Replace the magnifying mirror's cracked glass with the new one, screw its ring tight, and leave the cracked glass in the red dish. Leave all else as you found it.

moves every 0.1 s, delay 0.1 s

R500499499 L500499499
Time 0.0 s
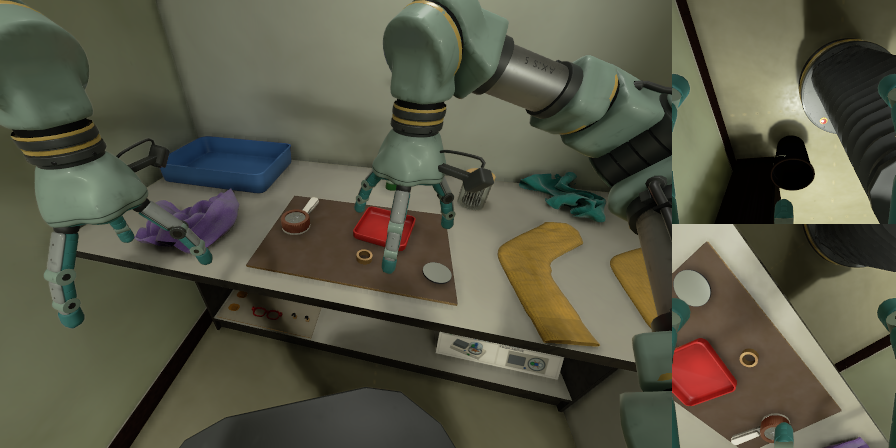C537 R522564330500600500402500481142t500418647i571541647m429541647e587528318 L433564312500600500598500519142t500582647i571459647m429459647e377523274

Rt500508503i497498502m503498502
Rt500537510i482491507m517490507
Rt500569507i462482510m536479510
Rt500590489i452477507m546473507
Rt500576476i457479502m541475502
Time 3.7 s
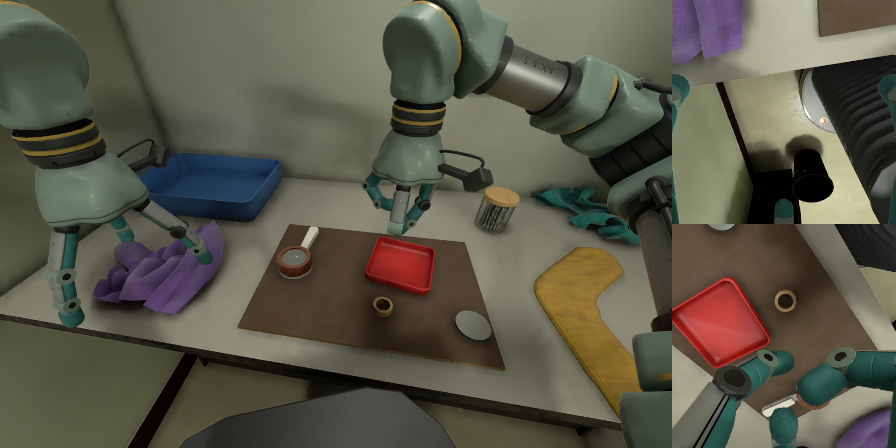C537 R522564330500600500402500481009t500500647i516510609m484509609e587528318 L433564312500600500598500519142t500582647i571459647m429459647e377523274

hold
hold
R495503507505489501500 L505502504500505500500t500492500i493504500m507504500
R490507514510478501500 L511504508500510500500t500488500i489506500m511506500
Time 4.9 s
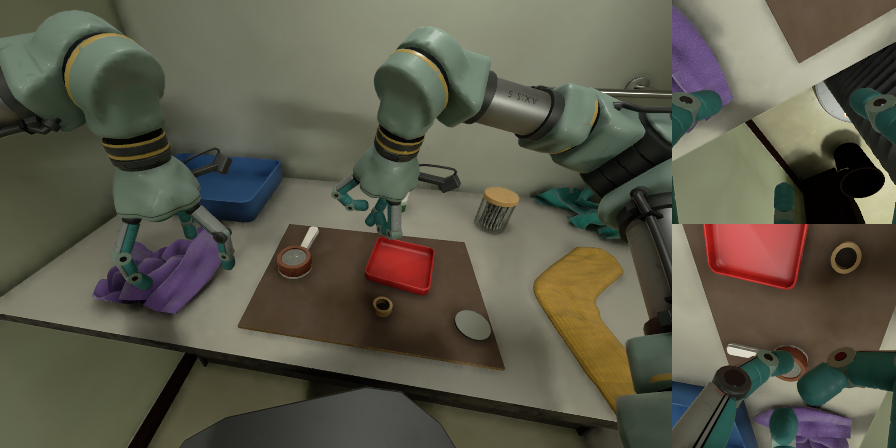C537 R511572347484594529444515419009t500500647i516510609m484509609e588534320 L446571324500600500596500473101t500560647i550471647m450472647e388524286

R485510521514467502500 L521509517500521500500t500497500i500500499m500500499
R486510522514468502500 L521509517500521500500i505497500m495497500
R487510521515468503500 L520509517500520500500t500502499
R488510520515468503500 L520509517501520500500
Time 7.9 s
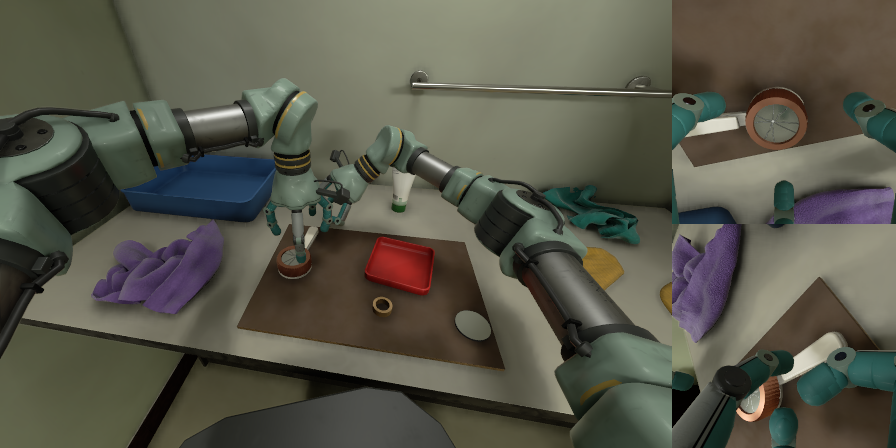C537 R485595386426567496567574504009t500500647i516510609m484509609e567562329 L480587354500600500510500401097t500557647i549472647m451472647e428529305

hold
R499504501499499500500 L495507503t500497500i498501500m502501500
R497509504499497500500 L490515507t500494500i493504500m507504500
R496514505 L486524510t500498500i498501500m502501500
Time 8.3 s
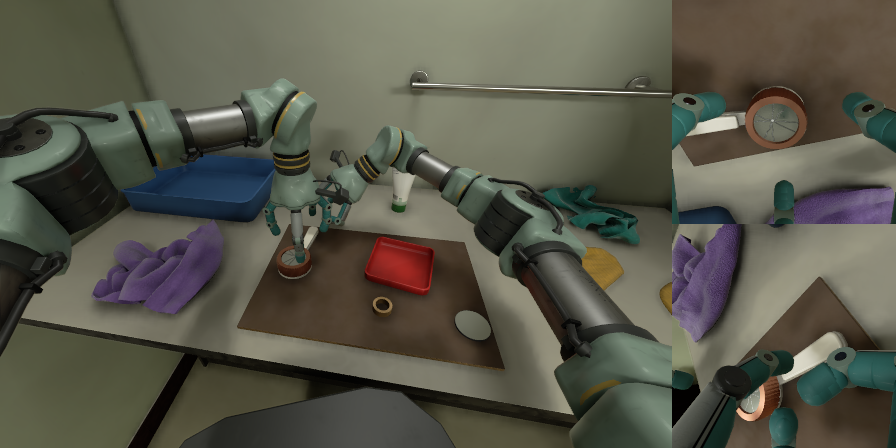C537 R485597387426567494567574505009t500500647i516510609m484509609e565563330 L478590356500600500510500401089t500553647i545474647m455474647e428531306

R495515505500497500500 L486527511t500493500i492505500m508505500
R497513503500498500500 L490526508t500501500i502499500m498499500e498524505
R498510500 L494520504
R500505499 L497512501
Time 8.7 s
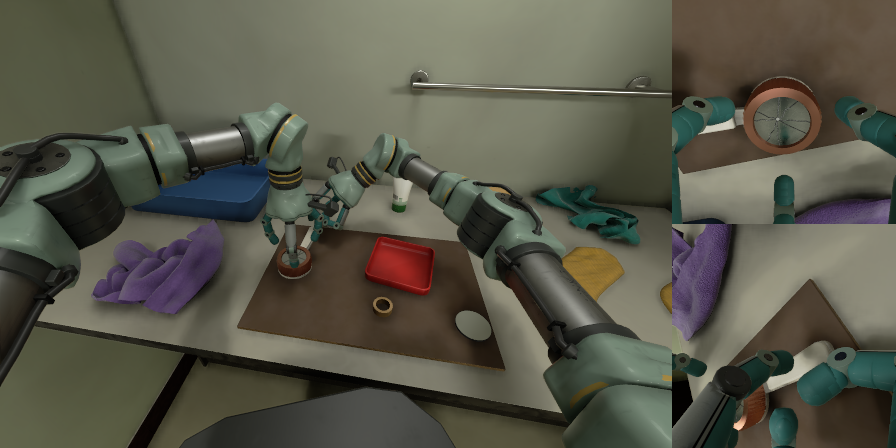C537 R484601389426567492566574506009t500500647i516510609m484509609e560564330 L476599358501600500510499401089t500553647i546474647m454474647e427537307

hold
hold
hold
R499499498
R499502501
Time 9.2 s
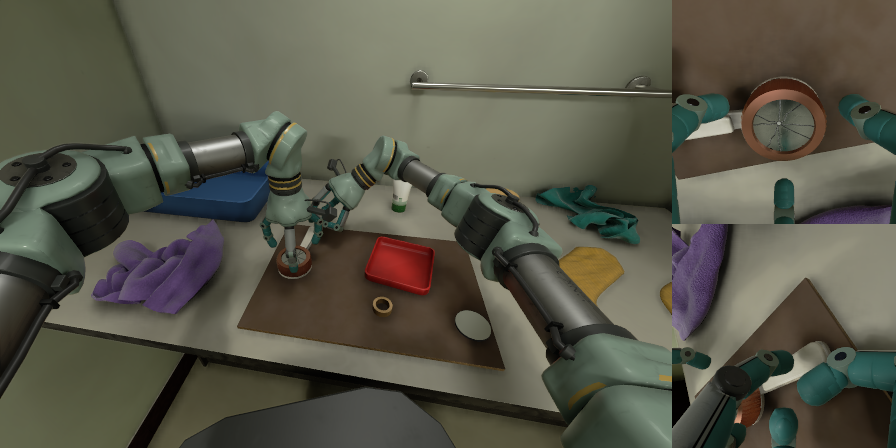C537 R484602389426567492566574506009t500500647i516510609m484509609e560564330 L475600359500600500510500401091t500554647i547473647m453473647e426538307

R498504503501501499500
R499505503
R499505501
R500505499500501500500
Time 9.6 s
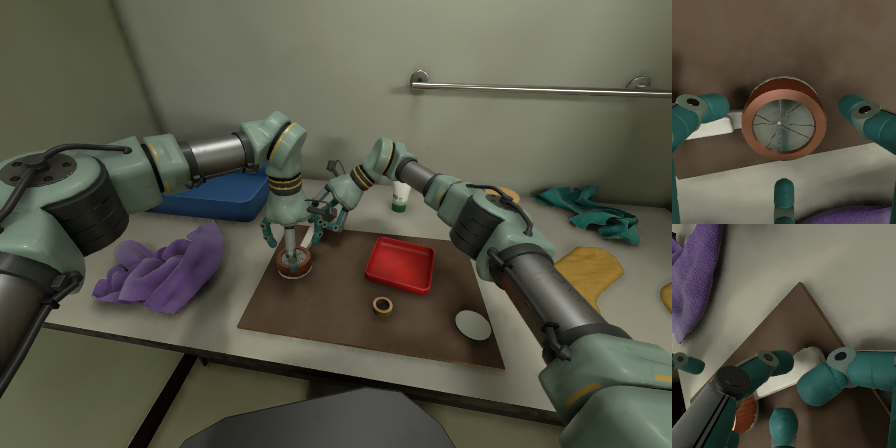C537 R484604391426567493567574506009t500500647i516510609m484509609e557565330 L475600359500600500510500401091t500554647i547473647m453473647e426538307

R500504497
R500504497
R500505497
R500506498
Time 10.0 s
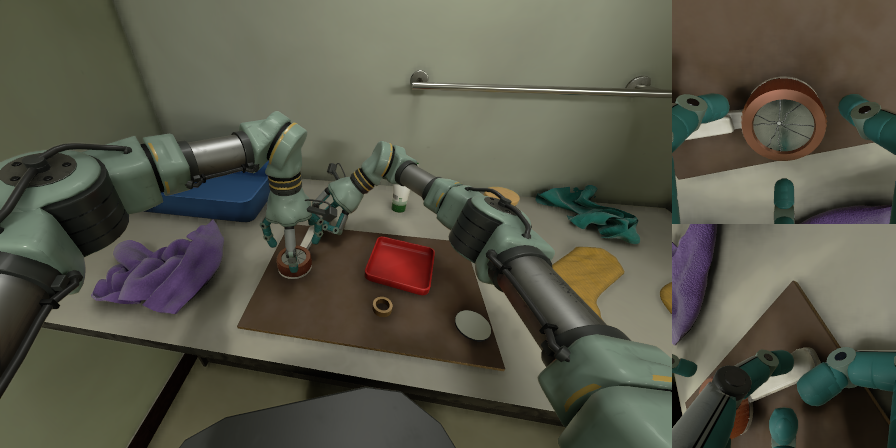C537 R484606391426567493567574506009t500500647i516510609m484509609e558566330 L475600359500600500510500401091t500554647i547473647m453473647e426538307

R499505498
R499504498
R499504497
R500504497
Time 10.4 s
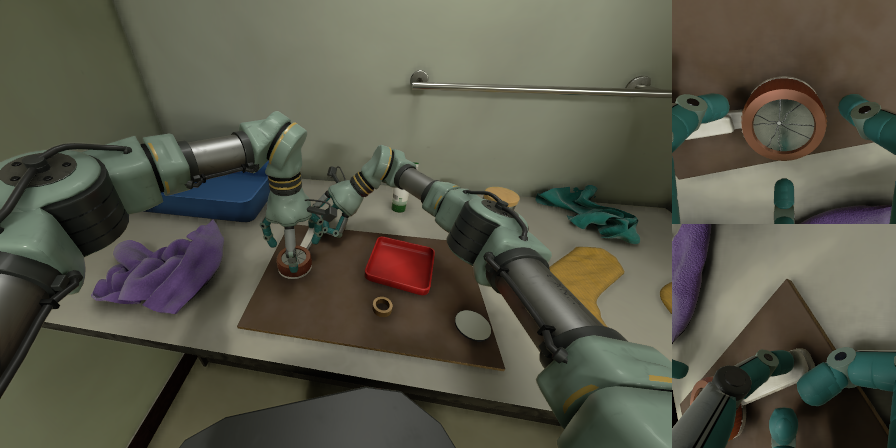C537 R484608391426567493567574506009t500500647i516510609m484509609e557567330 L475600359500600500510500401091t500554647i547473647m453473647e426538307

R500505497
R500506497
R499506497
R499506497t500502499
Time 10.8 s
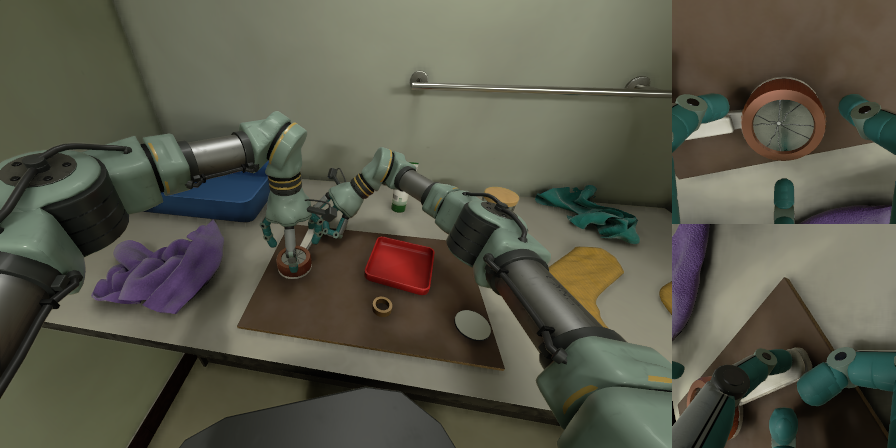C537 R484609391426567493566575506011t500498648i516510609m484509609e557568330 L475600359500600500510500401091t500554647i547473647m453473647e426539308

Rt500503499
Rt500504499
hold
Rt500505498
R498506497 L499501499t500497500i497502500m503502500
R498508497t500505497 L498508499t500492499i490505499m510505499
R498509497t500505497 L496515500t500497500i498501500m502501500
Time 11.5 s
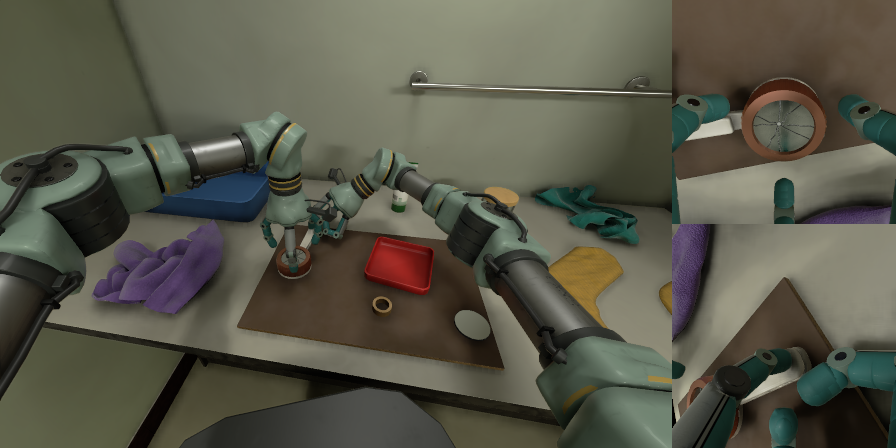C537 R484609391425566493566575506010t500498648i516510609m484509609e557568330 L475601359500600500510500401080t500549646i541476646m459476646e426539308

Rt500506497 L495520501t500495500i496502500m504502500
L495520501t500495500i496503500m504503500
R499510497t500507497 L497514500500499500500i496503500m504503500
L498507500500498500500t500495500i499500500m504503500
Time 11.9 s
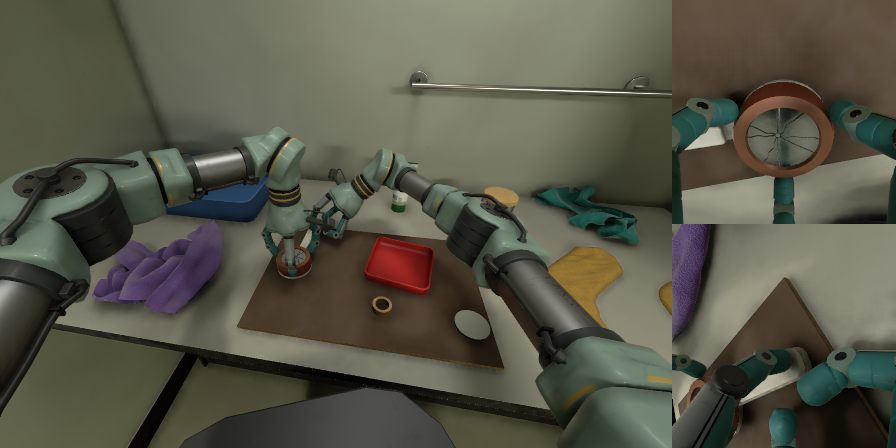C537 R484609391425566494566575506011t500498648i516510609m484509609e557568330 L474607360500600500511500401075t500545646i540477647m461478647e425543309

Rt500508496 L499502499500496501500t500494499i492504499m507504499
R498510497 L499500500500495501500t500480495i474514492m525514492
Rt500509495 L499500500500494500500t500467489i459523481m539523481
Rt500509495 L499500500500491500500t500464487i454525477m543526477
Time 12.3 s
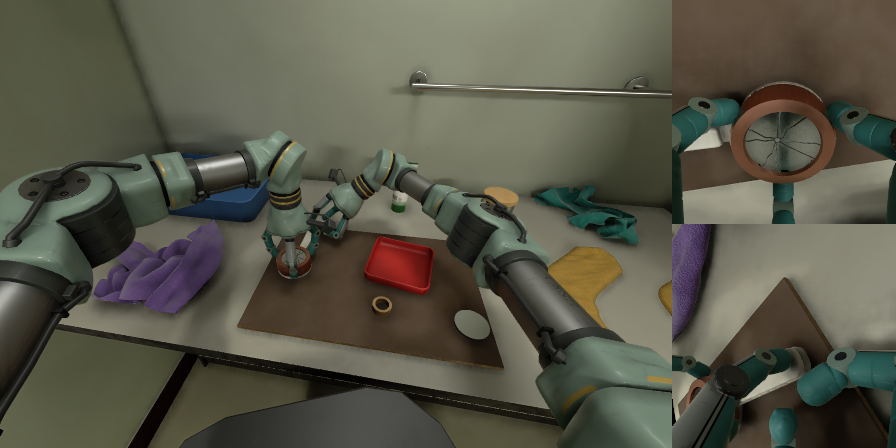C537 R484609391425566494566575506011t500498648i516510609m484509609e557568331 L474608360500600500515500401071t500543646i540479646m464478646e426544309

Rt500510495 L499500500501485500500i454523477m541526477
L499500500501476500500m540526478
Rt500510495 L499499500501460500500t500464487
L499499500500446500500i453521477
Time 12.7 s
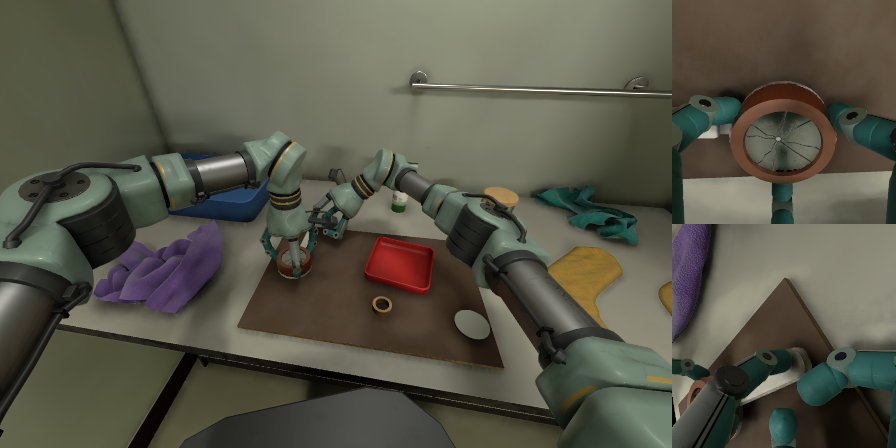C537 R484609392425566494566575506010t500498648i516510609m484509609e557568331 L474608360500600500540500408070t500543646i540480646m465478646e425544309

L499499500500437500500
Rt500511494 L499499500501434500500e499512501
L498499500501433500500
L498499500501433500500
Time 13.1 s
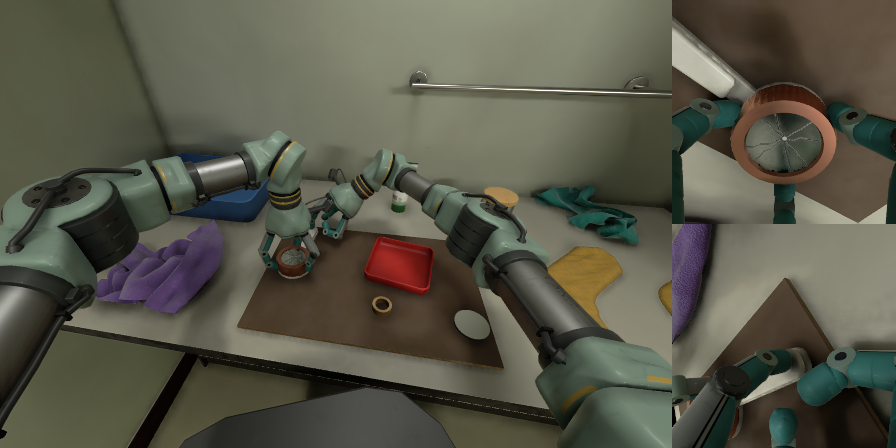C537 R484609391425566494565575506010t500499647i516510609m484509609e556569331 L474608360500600500592500462070t500543646i538479646m463479646e425547309

L499499500500433500500
Rt500511494 L499499499500433500500i456523478m543525477
L499499499500433500500
Rt500512493 L499500499500434500500
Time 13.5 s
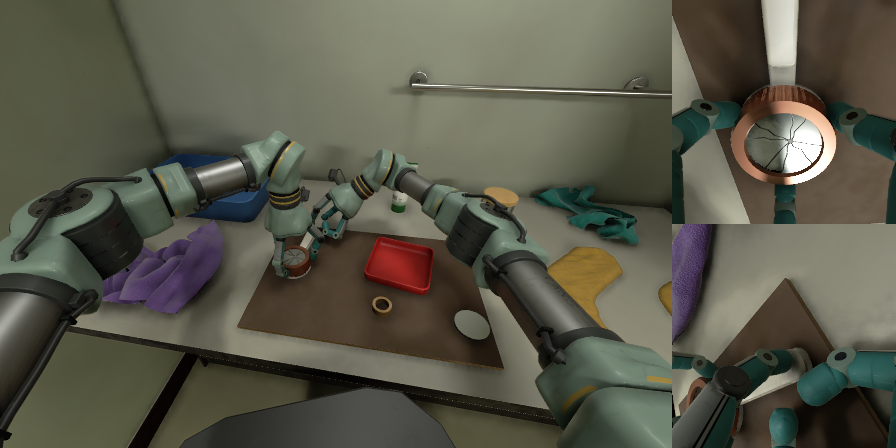C537 R484609391425566494565575506010t500499647i516510609m484509609e556569331 L474608360500600500587500549070t500543646i537478646m463480646e424550309

L499500499500434500500e503513502
L499499499500434501500
L499499499500433501500
Rt500512493 L499499499500433500500
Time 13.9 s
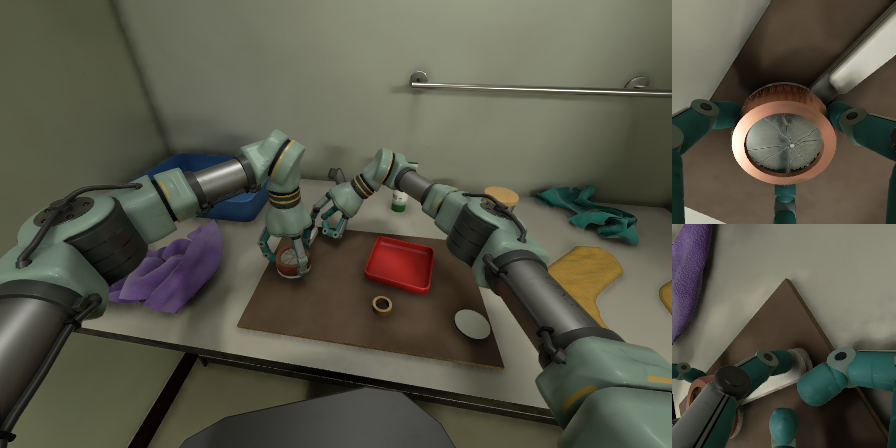C537 R484608391425566494565575506010t500499647i516510609m484509609e557568331 L474607360500600500536500593070t500543646i537478646m463480646e425553310

L499499499500433500500
Re494504499 L499499499500433500500e504514501
L499500499500434500500
Rt500512493 L500499499500434500500
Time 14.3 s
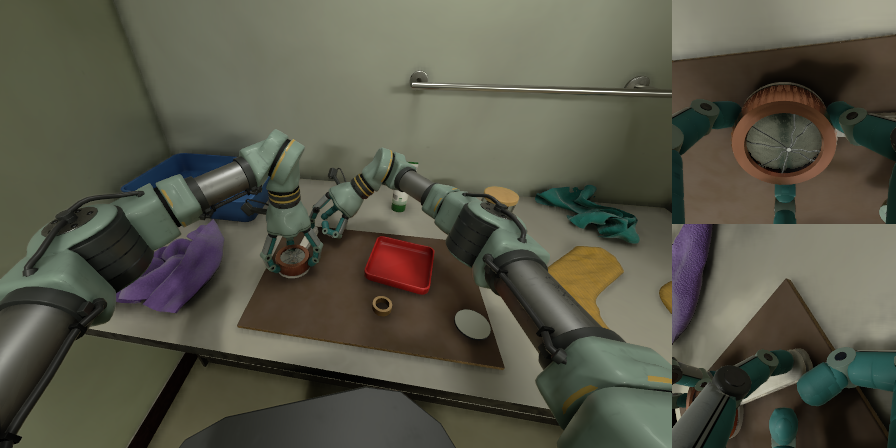C537 R484609391425566493565575506010t500499647i516510609m484509609e557569331 L474607360500600500449500586070t500543646i537478646m463480646e425558310

L499499499500434500500i457524478m544524477e504507501
L499499499500433500500e504500502
L499499499500433500500
Rt500513492 L499499499500433500500e503500501
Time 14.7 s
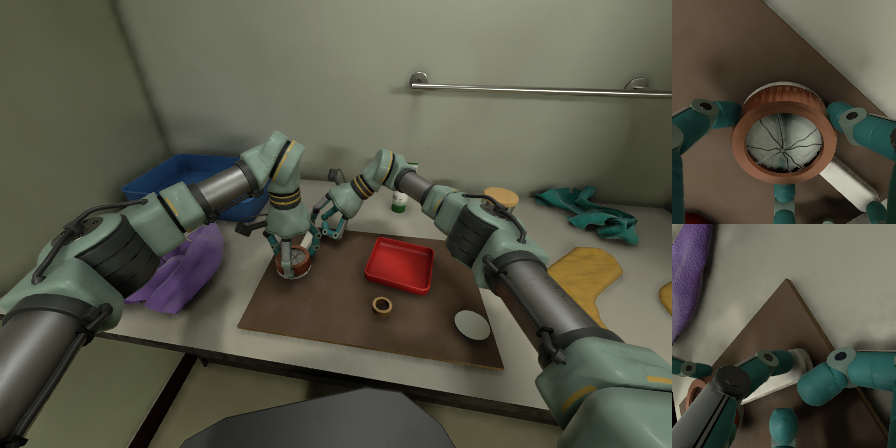C537 R484609391425566493565575506010t500499647i516510609m484509609e557569331 L474607360500600501403500524070t500543646i538479646m463479646e425559310

L499499499500433500500e503500501
L499499499500434500500e503499501
L499499499500434500500e502501500
L500499499500434499500t500473491i465519486m534519485
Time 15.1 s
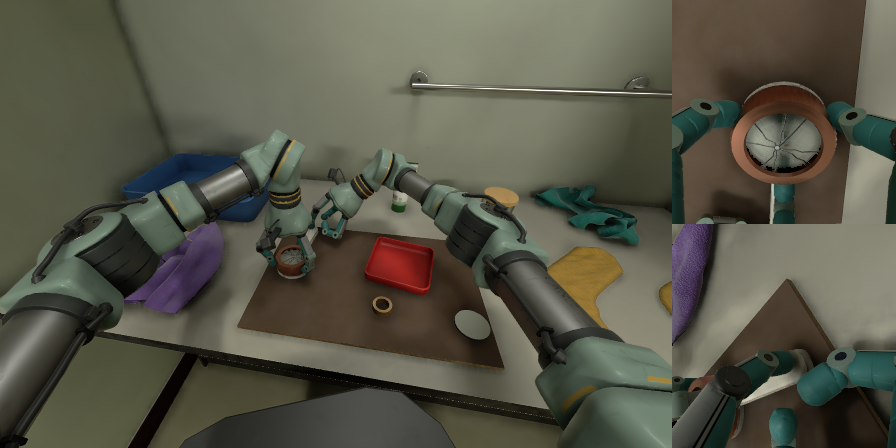C537 R483609391425566493565575506009t500500647i516510609m484509609e557569330 L474607360499600500410500456070t500543646i538478646m463479646e426559310

L500499499500433499500t500490498i487507497m513507497
L500499499500437500500t500501500i501500500m499500500
L499500500500456500500t500502500i502499500m499499500
L500500500500481500500t500503500i502499500m498499500
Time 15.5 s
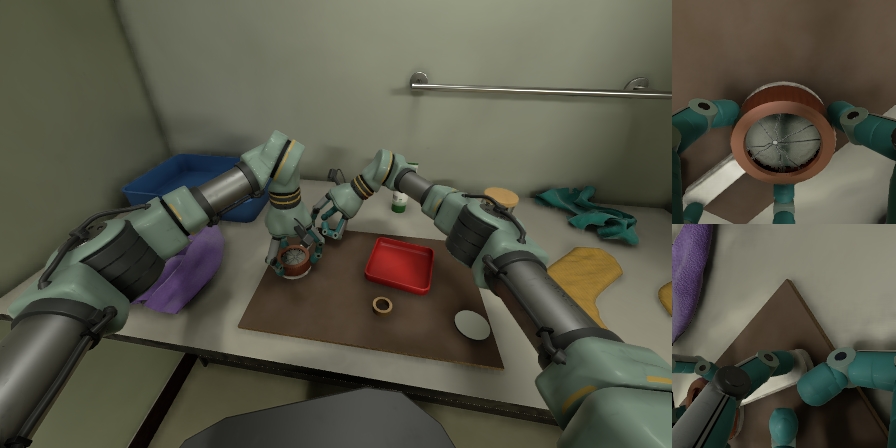C537 R484609391425566494565575506009t500500647i516510609m484509609e557569331 L474607360500600500465500406075t500545646i540477646m461477646e427562310

L500500499500507500500t500504500i502498500m497499500
L500499499500526500500t500507500i505497500m494497500
L499499500500544500500t500505500i504498500
L499499500500557500500m497498500
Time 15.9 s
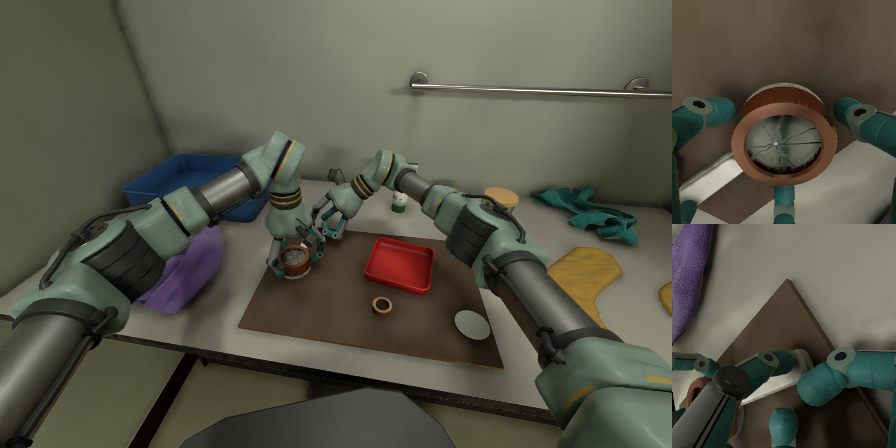C537 R484609391425566493565575506009t500500647i516510609m484509609e557569331 L474608360500600500444500417085t500551646i544475646m456475646e426561310

L499499500500565500500
L499499499500568500500t500500501
L499499499500569500500
L499499499500570500500
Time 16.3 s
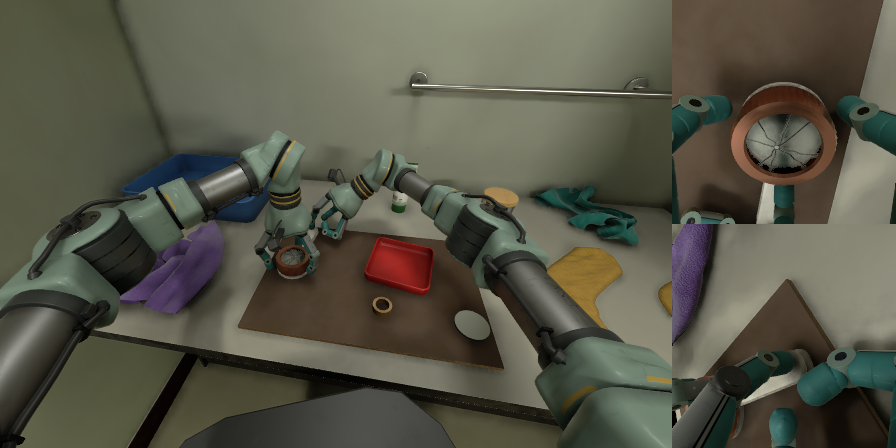C537 R484609391425566493565575506009t500500647i516510609m484509609e557569331 L474608360500600500400500493087t500552647i545475646m456474646e425556310

L500499500500570500500
L500499500500569500500
L500499500500569500500
L500499499500569500500
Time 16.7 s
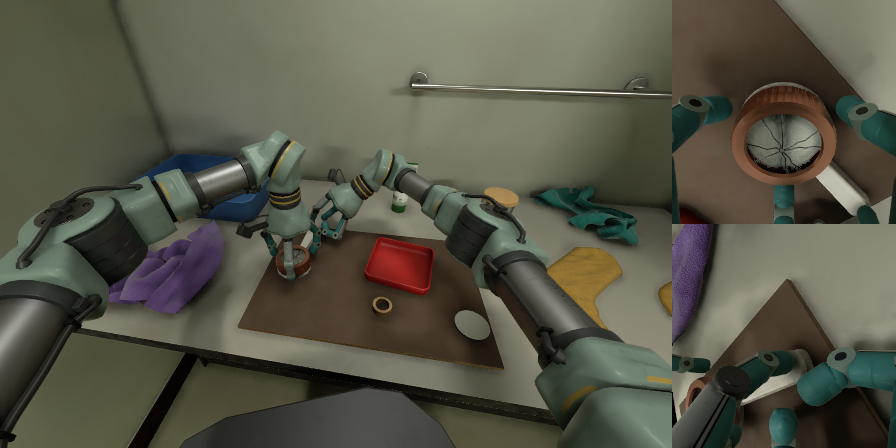C537 R484609391425566493565575506009t500500647i516510609m484509609e557569331 L474607360500600500421500561087t500551647i545475646m456474646e425552310

L499500499500569500500
L499499499500569500500e503493501
L499500500500569500500
Rt500513493 L500499500500570500500
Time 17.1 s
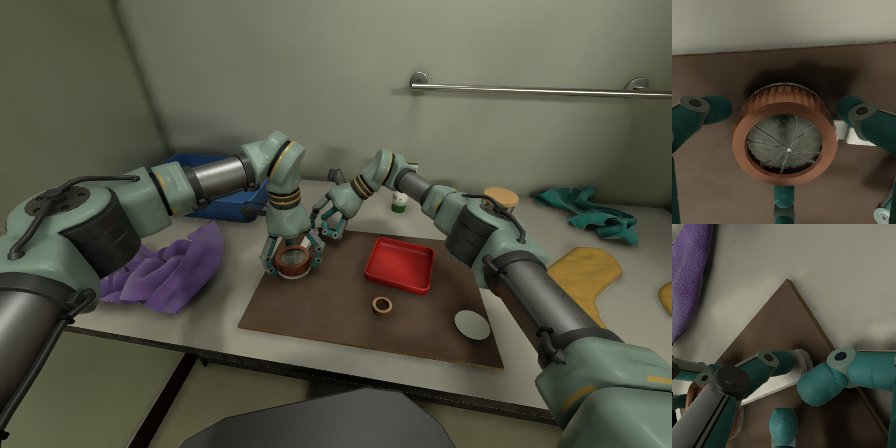C537 R483609391425566493565575506009t500500647i516510609m484509609e557569331 L474607360500600500502500600087t500551647i545475646m456474646e425548309

L500499500500570500500
L500499499500569501500
Rt500512493 L499499499500569500500
L500499499500569500500
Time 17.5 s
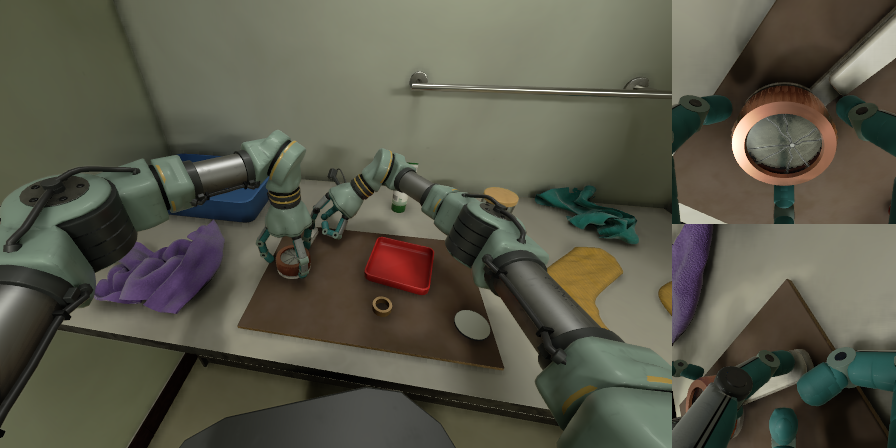C537 R484609391425566494565575506009t500500647i516510609m484509609e557569331 L474607360500600500575500566087t500551647i545475646m456474646e425545309

L499500499500569500500
L499499500500570500500e503497500
L499499500500570500500
L500500500500569500500t500496500i496502501m504502501
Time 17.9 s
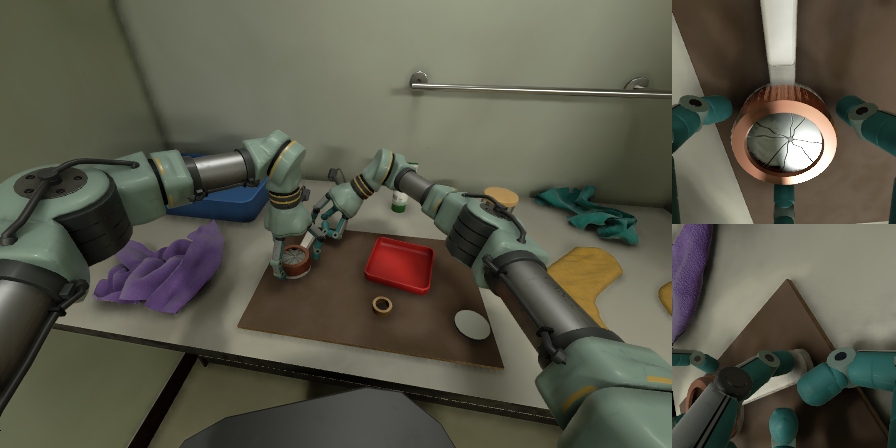C537 R484608391425566494565575506009t500500647i516510609m484509609e557569331 L474607360500600500600500498087t500551647i545475646m456474646e426542309

L500499500500569500500t500495500i495502501
L500499499500565500500t500495500i495502500m504502500
L499499499500546500500t500495500i496502500m504502500
Rt500511492 L499500499500524500500t500495500i496503500m504503500
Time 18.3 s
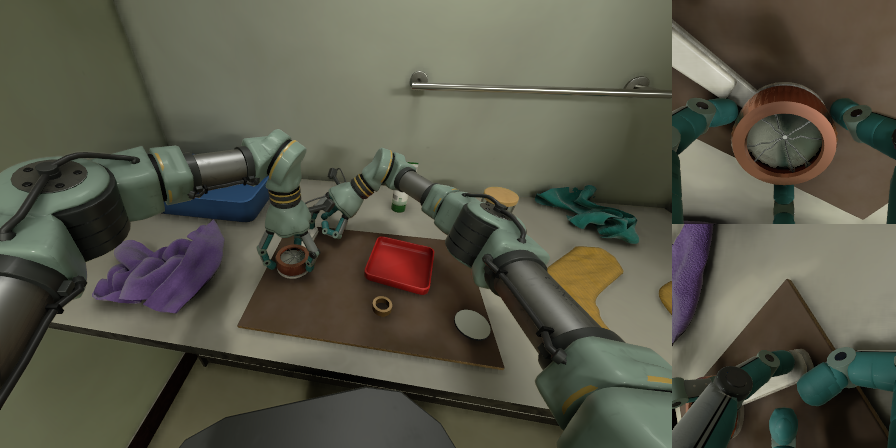C537 R484608391425566494565575506009t500500647i516510609m484509609e557568331 L474607360500600500569500428075t500545647i539477647m460477647e426540309

Lt500495500i496503500m504503500
Lt500493499i492505499m508505499
R501510498 Lt500479495i474515492m526514492
Rt500512493 Lt500466488i460523481m541522481
R501511498 Lt500463485i456526476m544524476
Lm543524477
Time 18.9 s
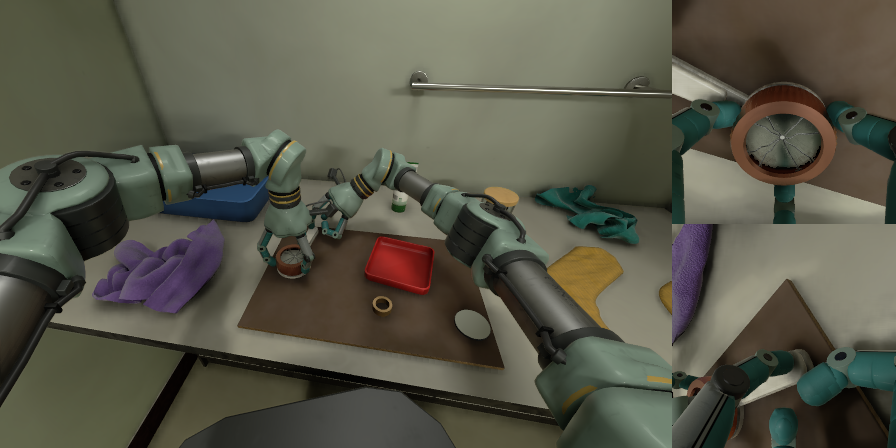C537 R483609391425566493565575506009t500500646i516510609m484509609e556568331 L474607360500600500567500426070t500542646i537478646m463478646e426540309

hold
Lt500465486
L499499500500488500500
L499498500500467500500
L500498500499447500500
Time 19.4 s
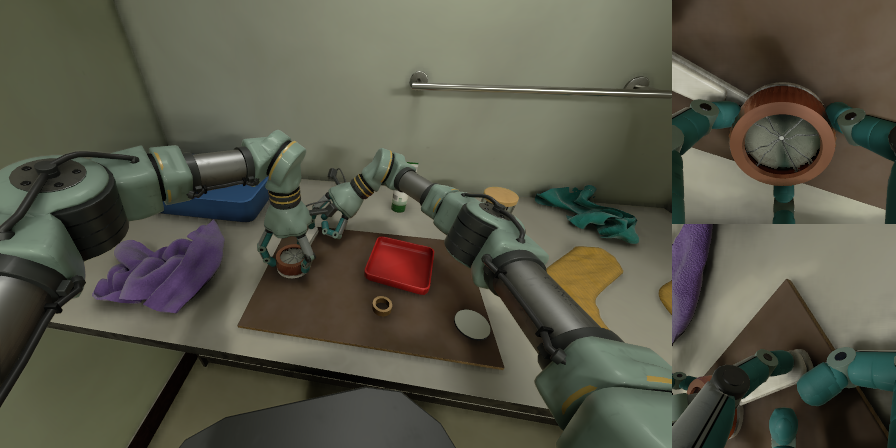C537 R483609391425566493565575506009t500500646i516510609m484509609e556568331 L474607360500600501577501436070t500542646i537478646m463478646e426540309

L500498500499437500500
L500499500500434500500e501510502
Rt500513494 L500499499500433500500
L499499499500433500500
